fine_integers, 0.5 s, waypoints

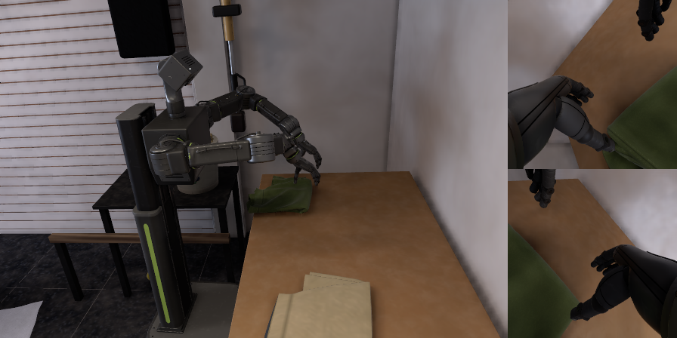R 510 125 125, -7 -1 -100, 99 13 -7, 71, tips 12 -2 105, 18 81 105, 3 82 105, -10 82 102, -23 80 90. L 517 284 125, -7 1 -100, -99 13 8, 73, tips 13 3 105, 17 -83 106, 4 -82 105, -11 -82 102, -24 -82 89. Base. Camera 565 -1321 888, -16 89 -43, 99 14 -8
50974,12542,12471,-20367,-23324,895,7149,1240,-218,10489,1762,8143,10543,322,8239,10515,-1030,8161,10228,-2278,8015,8969,51733,28399,12462,20348,-23260,-872,7300,1276,299,10493,1743,-8282,10572,351,-8241,10546,-1058,-8162,10213,-2360,-8241,8875,0,0,0

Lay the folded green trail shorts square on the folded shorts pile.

51294,12584,5901,-20752,-22354,1481,6041,1240,454,10511,1759,7532,10541,325,7880,10515,-1030,7761,10228,-2278,7815,9069,51922,27355,5918,20095,-23007,-1465,6450,1281,-122,10424,1737,-8009,10577,356,-7739,10545,-1058,-7662,10213,-2329,-7868,9072,0,-3,1
